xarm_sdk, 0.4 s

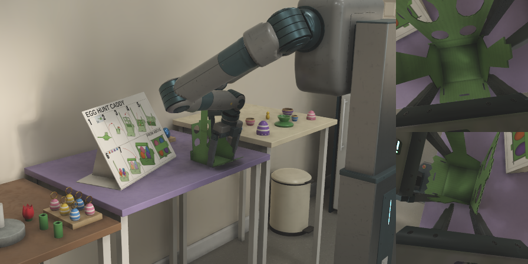R 593 -60 49, -19 17 -97, 98 13 -17, 50. L 511 19 15, 22 0 -97, 1 -100 0, 122. Base. Camera -778 1526 661, 66 -70 -26, -73 -69 0
right.set_servo_cartesian([592.7, -60.1, 48.9, -170.0, -11.0, 95.6])
right.set_gripper_position(332)
left.set_servo_cartesian([510.8, 19.3, 15.1, -179.9, -12.9, 0.6])
left.set_gripper_position(807)
base.move(0.0, 0.0, 0.0)

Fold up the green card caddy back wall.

right.set_servo_cartesian([589.2, -60.3, 48.6, -169.8, -10.9, 95.6])
right.set_gripper_position(330)
left.set_servo_cartesian([511.3, 19.5, 15.4, -180.0, -13.2, 0.9])
left.set_gripper_position(793)
base.move(0.0, -0.1, 0.0)
